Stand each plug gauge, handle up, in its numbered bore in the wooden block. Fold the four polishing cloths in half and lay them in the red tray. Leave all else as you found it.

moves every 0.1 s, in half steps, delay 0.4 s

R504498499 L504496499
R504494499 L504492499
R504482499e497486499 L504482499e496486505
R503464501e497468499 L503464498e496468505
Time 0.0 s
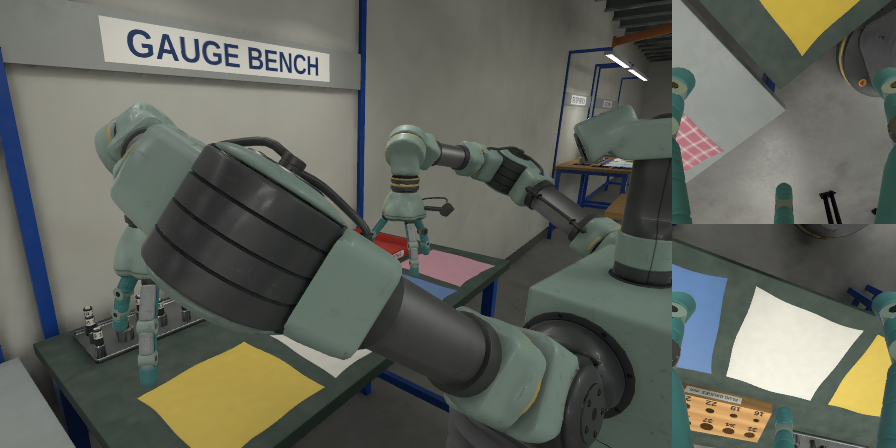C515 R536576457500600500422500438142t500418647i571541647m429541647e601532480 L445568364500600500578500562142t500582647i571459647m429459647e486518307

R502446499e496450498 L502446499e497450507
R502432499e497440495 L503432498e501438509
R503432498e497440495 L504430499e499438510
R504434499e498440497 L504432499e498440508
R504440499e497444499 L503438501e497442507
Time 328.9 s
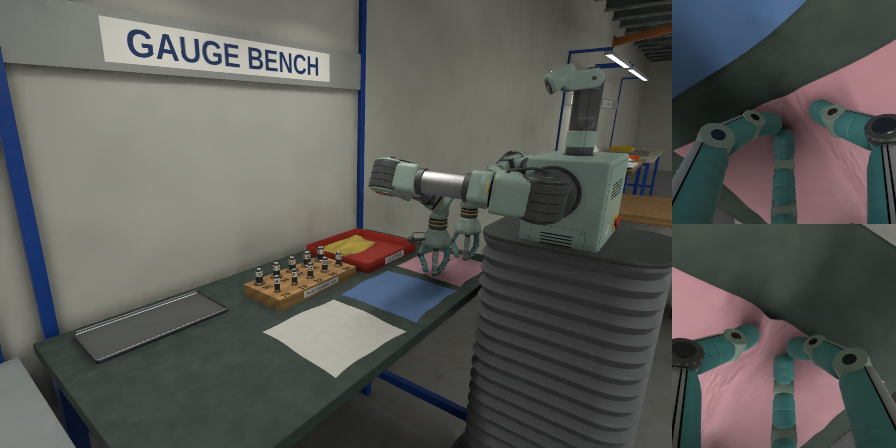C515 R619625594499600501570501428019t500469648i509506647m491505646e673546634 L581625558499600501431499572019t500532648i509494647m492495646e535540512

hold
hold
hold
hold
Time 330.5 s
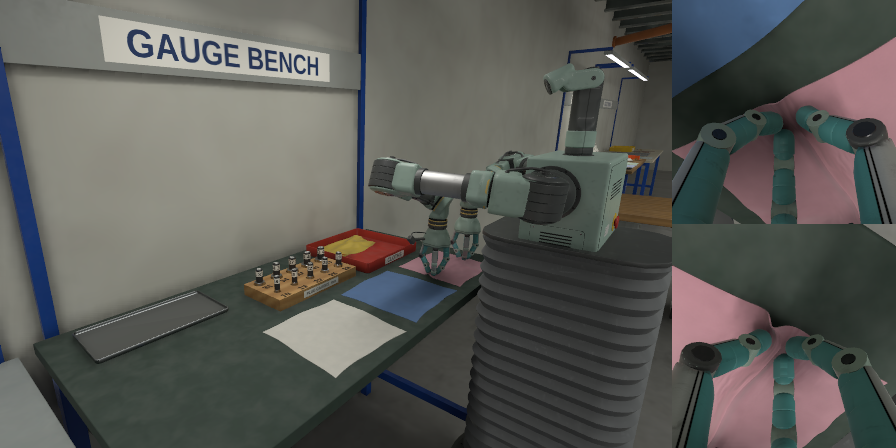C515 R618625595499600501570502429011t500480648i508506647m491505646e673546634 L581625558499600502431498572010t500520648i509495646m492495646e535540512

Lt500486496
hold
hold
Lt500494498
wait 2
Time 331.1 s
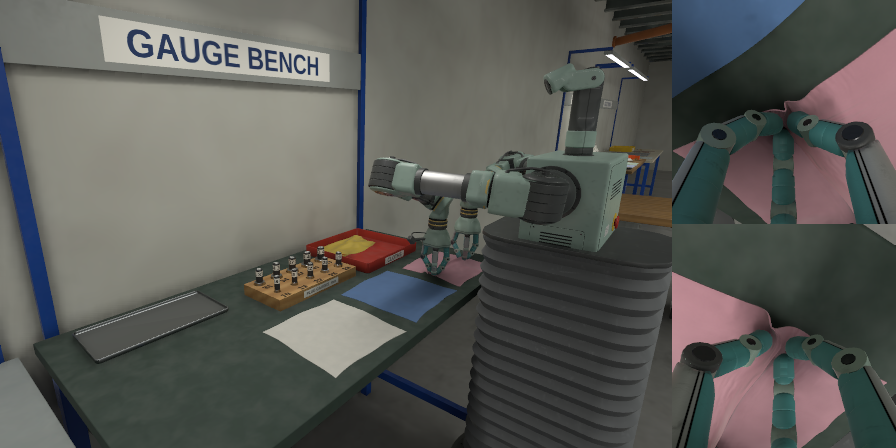C515 R618625595499600501570502429010t500480648i508506647m491505646e673546634 L581625558499600501431498572005t500512647i508495646m492495646e535540512

hold
Rt500514497
hold
Rt500514496
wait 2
Rt500506498
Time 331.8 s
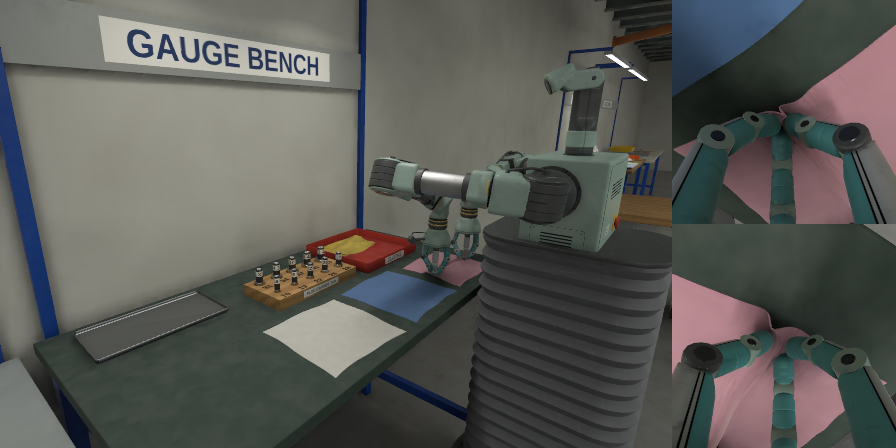C515 R618625594499600501570502429010t500481648i508505647m491505646e673546634 L581625558499600501431499572004t500509647i508493646m492493647e535540512

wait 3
R504498495 L501500494
R502494496 L501494494
R502486496 L501488494
R501480497 L499482496
R499474498 L501476497
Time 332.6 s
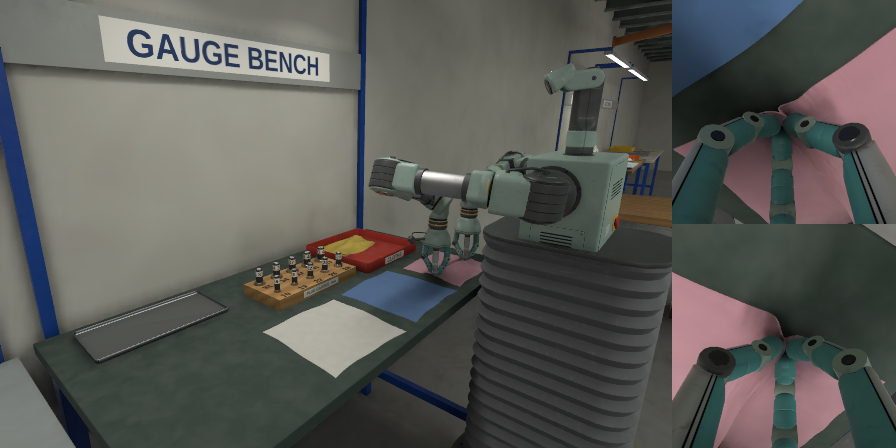C515 R619625594499600501570501428004t500490647i508507646m491506647e673546634 L581625558499600501431499572004t500509647i508493646m492493647e535540512

R499472496 L501472497
R499470496 L501470497
R501468497 L501468497
R499458498 L500458500
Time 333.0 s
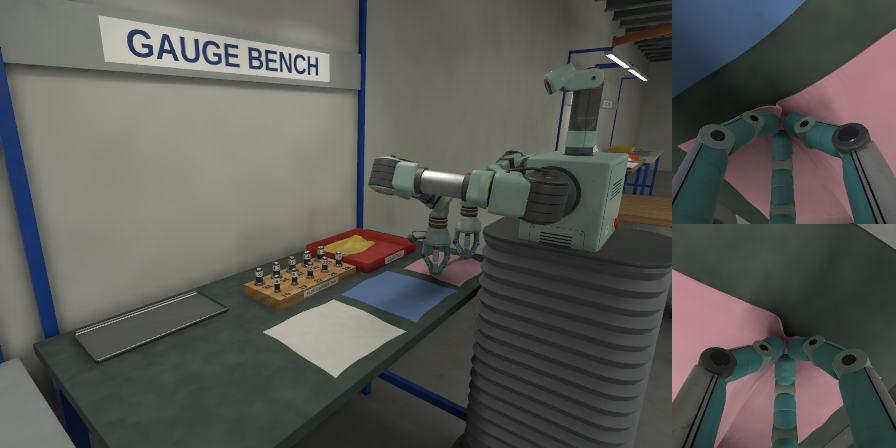C515 R619624594500600500570500428004t500491647i508507647m491506647e673546634 L581624558500600500430499572005t500509647i509493647m491493647e535539512

R499448498 L500448500
R499436498 L499438498
R501430497 L501432497
R501426497 L501428497
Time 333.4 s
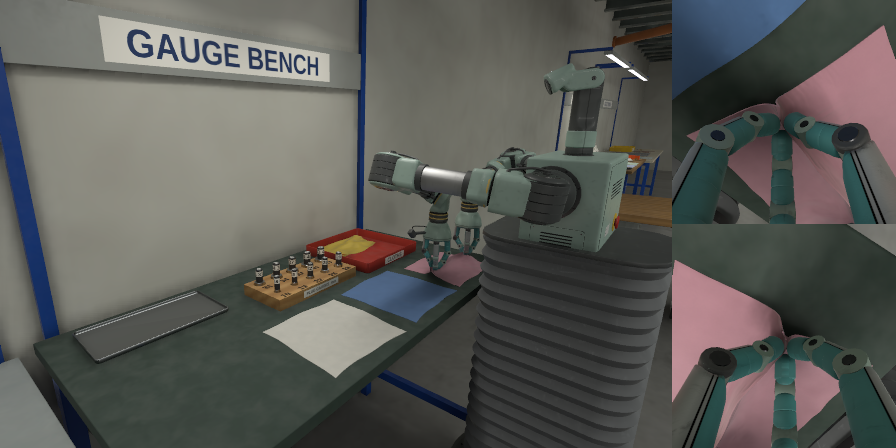C515 R619619594500600500570500428004t500491647i508507647m491506647e673543634 L581619558500600501431499572005t500509647i509493647m491493647e535536511

R499426496 L501426497
R496426498 L498426497
R493428500 L494428499
R488432503504500502500 L490432499504498502500
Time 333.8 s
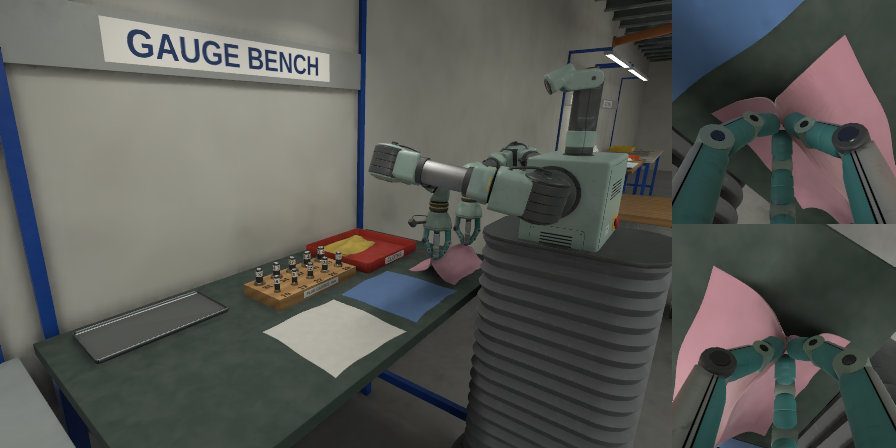C515 R618611594500600500570500428004t500491647i508507647m491506647e674538634 L581611558500600501431499572005t500509647i509493647m491493647e535530510

R483436504506498506500e493456490 L487438502506498506500
R479442504510498508500 L482442502508498509500
R477446505510496508500 L481444503508498509500
R479452504507498507500 L481452500507498507500
